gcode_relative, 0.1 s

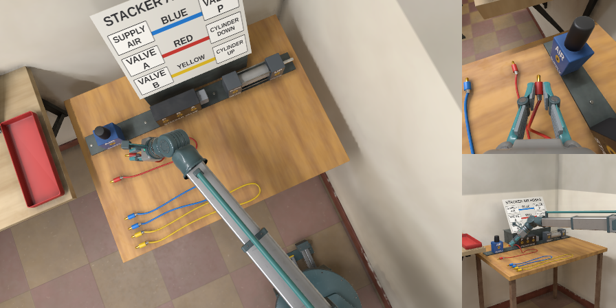R 970 411 87, 26 68 -69, 94 -35 0, 15. Base. Camera 693 171 1090, 14 -6 -99, -41 -91 0

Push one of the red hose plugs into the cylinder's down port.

G91 G1 X-0.5 Y-24.4 Z0.2 A0.1 B0.0 C-3.6 S0.3
